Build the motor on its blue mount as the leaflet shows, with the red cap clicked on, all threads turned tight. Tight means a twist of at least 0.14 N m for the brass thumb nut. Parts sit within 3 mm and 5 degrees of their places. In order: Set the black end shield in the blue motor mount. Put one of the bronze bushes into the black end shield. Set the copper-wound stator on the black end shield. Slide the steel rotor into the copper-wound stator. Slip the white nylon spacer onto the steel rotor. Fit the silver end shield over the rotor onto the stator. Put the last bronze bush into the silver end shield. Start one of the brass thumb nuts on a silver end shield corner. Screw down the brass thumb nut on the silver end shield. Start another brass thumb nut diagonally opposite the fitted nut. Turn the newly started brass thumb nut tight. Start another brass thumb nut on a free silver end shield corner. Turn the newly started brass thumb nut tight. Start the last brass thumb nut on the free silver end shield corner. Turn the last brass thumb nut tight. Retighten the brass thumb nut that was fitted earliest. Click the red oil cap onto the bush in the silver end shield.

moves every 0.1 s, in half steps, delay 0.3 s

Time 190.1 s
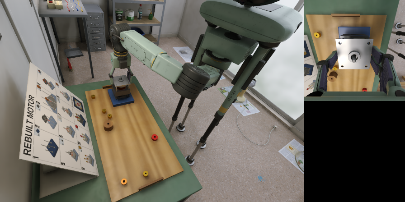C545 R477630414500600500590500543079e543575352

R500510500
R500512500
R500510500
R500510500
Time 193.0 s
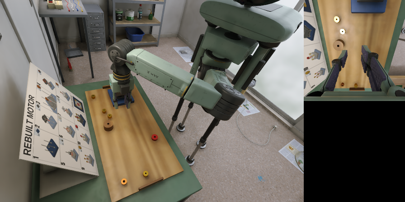C545 R485627369500600501591500542036e568580337

R518530400
R516530401
R516530396
R517530395
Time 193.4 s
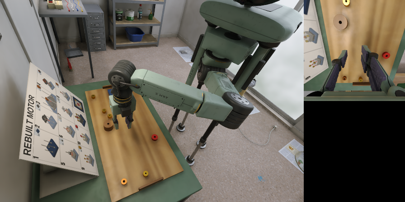C545 R489634344500600501591499542036e577586334

R517530398
R517530398
R516528401
R515528409
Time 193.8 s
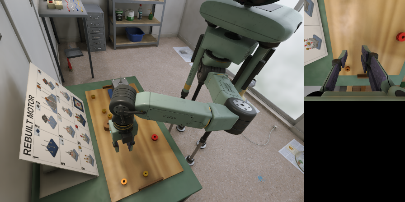C545 R493641323500600501591499542036e581590332

R509530434
R504532462
R500522486
hold
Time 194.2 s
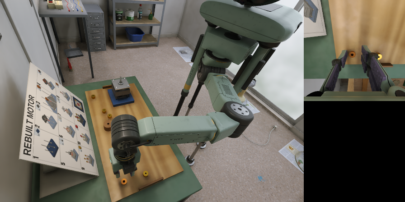C545 R496647303500600501591499542036e581594332

hold
R500498500
hold
R499506498
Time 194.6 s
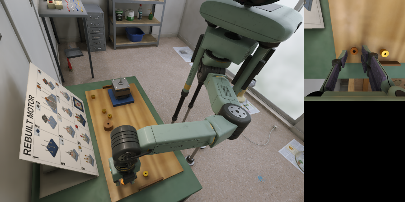C545 R497651299500600501591499542036e581596331

R498518501
R498522501498500501492
R500516500
hold
hold
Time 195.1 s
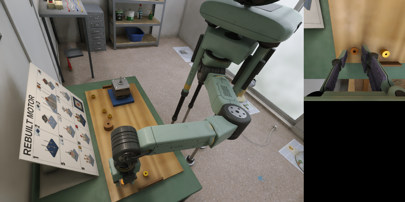C545 R497652299500600500591500542036e581597331

R498502501500500500484
hold
hold
hold
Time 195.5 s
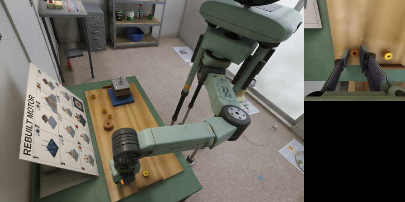C545 R497654299500600499591500542028e581598331

hold
hold
R498482516
R496464534
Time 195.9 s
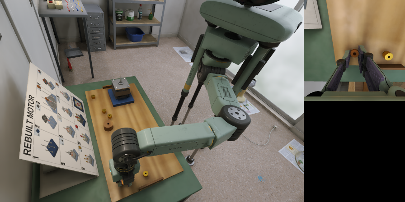C545 R496655299500600499591500542019e581598331

R490456564
R486462588
R483468602e501488502
R484468604
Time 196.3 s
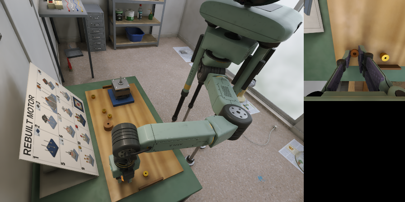C545 R496652302500600499591501542019e582596331

R483466602
R483466605
R481466603
R481468603
